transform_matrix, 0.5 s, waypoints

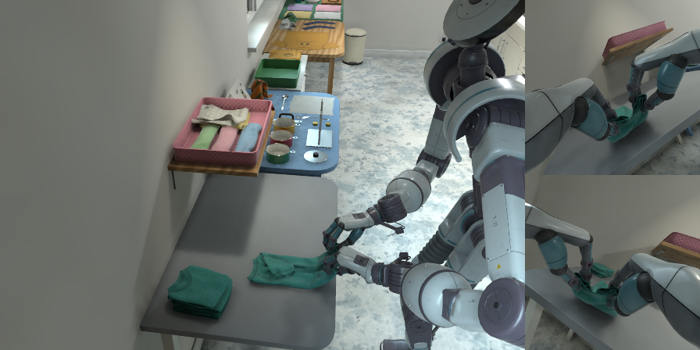R 401 133 827, 49 35 -80, 80 20 57, 0, tips 23 51 152, 31 69 154, 6 66 153. L 399 223 827, 49 -34 -80, -80 19 -57, 0, tips 22 -45 154, 29 -64 155, 6 -63 155. Base. Camera 456 1285 1892, 13 -82 -56, -99 -15 -1
right matrix: -0.360 0.795 0.488 0.401 0.916 0.201 0.348 0.133 0.179 0.572 -0.801 0.827; gripper: 0.000; thumb: 0.023 0.051 0.152; index: 0.031 0.069 0.154; middle: 0.006 0.066 0.153
left matrix: -0.341 -0.802 0.491 0.399 -0.923 0.187 -0.336 0.223 0.177 -0.567 -0.804 0.827; gripper: 0.000; thumb: 0.022 -0.045 0.154; index: 0.029 -0.064 0.155; middle: 0.006 -0.063 0.155
base: 0.000 0.000 0.000

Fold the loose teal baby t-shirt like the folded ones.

right matrix: -0.343 0.877 0.337 0.432 0.914 0.229 0.336 0.133 0.217 0.423 -0.880 0.851; thumb: 0.026 0.078 0.140; index: 0.029 0.050 0.146; middle: 0.006 0.061 0.150
left matrix: -0.326 -0.879 0.348 0.430 -0.921 0.212 -0.328 0.224 0.215 -0.427 -0.878 0.850; thumb: 0.025 -0.081 0.139; index: 0.029 -0.039 0.144; middle: 0.007 -0.052 0.149
